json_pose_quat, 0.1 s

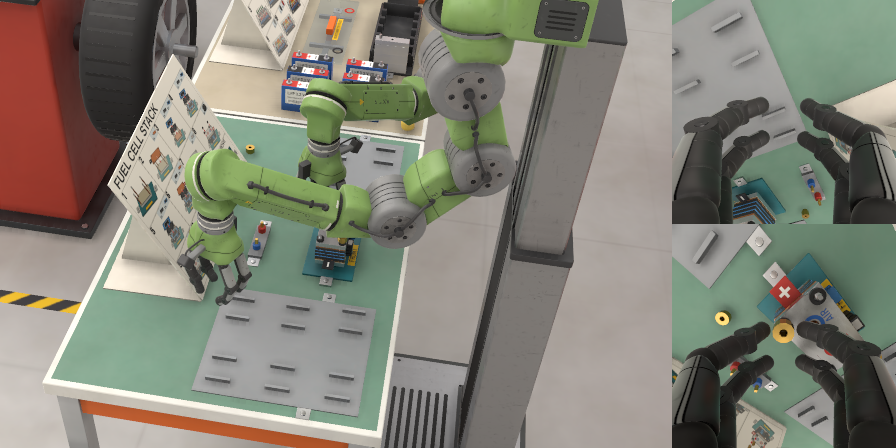R 304 33 91, 0 -1 -100, -74 67 -1, 24, tips 19 -20 147, 18 20 147, -18 19 147, -18 -19 147. L 444 295 107, 2 1 -100, 91 -42 2, 28, tips 18 22 147, 18 -22 147, -18 -22 147, -18 22 146. Base. Camera 117 1385 1296, 8 -73 -67, -99 -16 5
{"right": {"position": [0.304, 0.033, 0.091], "rotation": [0.001, 0.406, -0.914, 0.003], "gripper": 0.024, "thumb": [0.019, -0.020, 0.147], "index": [0.018, 0.020, 0.147], "middle": [-0.018, 0.019, 0.147], "ring": [-0.018, -0.019, 0.147]}, "left": {"position": [0.444, 0.295, 0.107], "rotation": [0.001, 0.843, 0.539, 0.013], "gripper": 0.028, "thumb": [0.018, 0.022, 0.147], "index": [0.018, -0.022, 0.147], "middle": [-0.018, -0.022, 0.147], "ring": [-0.018, 0.022, 0.146]}, "base": [0.000, 0.000, 0.000]}

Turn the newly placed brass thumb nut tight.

{"right": {"position": [0.296, 0.038, 0.091], "rotation": [-0.001, 0.618, -0.786, -0.001], "gripper": 0.023, "thumb": [0.018, -0.020, 0.146], "index": [0.018, 0.020, 0.146]}, "left": {"rotation": [0.002, 0.843, 0.539, 0.014], "middle": [-0.018, -0.022, 0.146]}}
